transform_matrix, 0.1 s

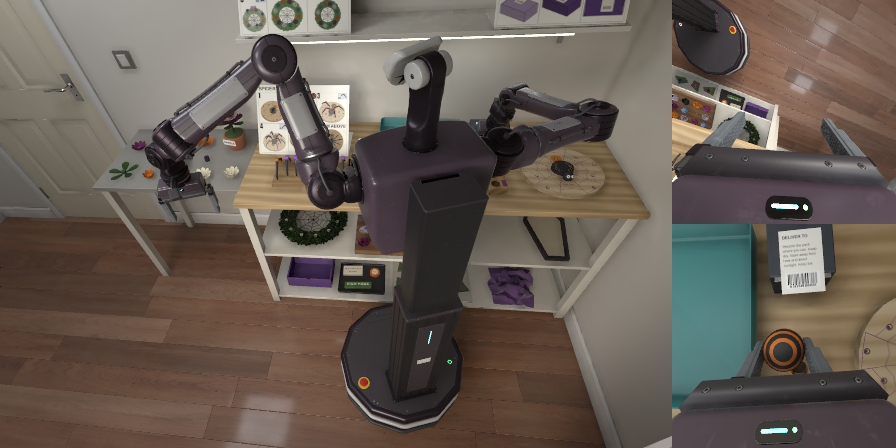R 501 -482 119, 41 -12 -90, -29 -96 -1, 54. L 192 587 319, 0 0 -100, 0 100 0, 110. Base. Camera -606 296 1031, 67 -8 -74, -20 -98 -7
right matrix: 0.864 -0.294 0.410 0.501 -0.268 -0.956 -0.121 -0.482 0.427 -0.006 -0.904 0.119; gripper: 0.054
left matrix: -1.000 0.000 -0.002 0.192 0.000 1.000 -0.002 0.587 0.002 -0.002 -1.000 0.319; gripper: 0.110
base: 0.000 0.000 0.000

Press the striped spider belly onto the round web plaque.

right matrix: 0.863 -0.295 0.409 0.486 -0.268 -0.955 -0.124 -0.544 0.428 -0.003 -0.904 0.119; gripper: 0.044
left matrix: -1.000 0.000 -0.002 0.192 0.000 1.000 -0.001 0.588 0.002 -0.001 -1.000 0.319
